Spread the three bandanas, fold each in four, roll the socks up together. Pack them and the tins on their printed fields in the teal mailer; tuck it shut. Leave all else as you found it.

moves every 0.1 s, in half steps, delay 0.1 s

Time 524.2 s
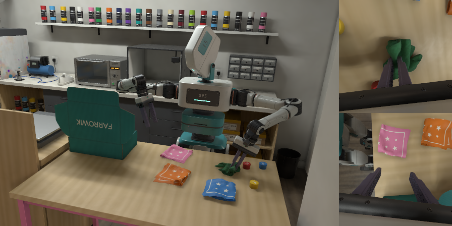C518 R482644628531594485457500410080e429605701 L594683574470595511412468535012e675603607

L495490504492502476500
L497486502488502471500
L497484502488502469500
L497482502488502469500
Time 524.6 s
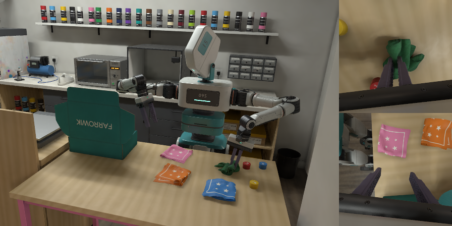C518 R482644628531594485457500410080e429605701 L593681574487599505408486537012e669599602

L496480501487502470500
L496482501487502470500
L494484502487502470500
L491486504488502471500e427468478
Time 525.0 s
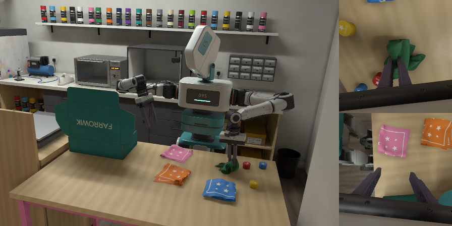C518 R482644628531594485457500410080e429605701 L592677575511599496408511539012e656593595

L486488508489502473500
L482490509489502473500
L477492510489504473500
L479492511488504474500
